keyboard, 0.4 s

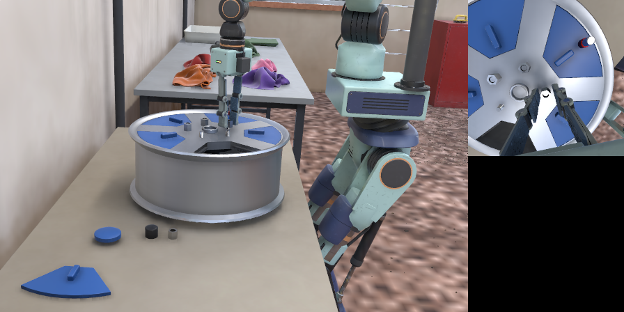R 4 358 1338, 0 100 0, 67 0 75, 30. Base. Camera 567, 2 33 94, 100 -5 0

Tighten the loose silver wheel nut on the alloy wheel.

> s1 q48
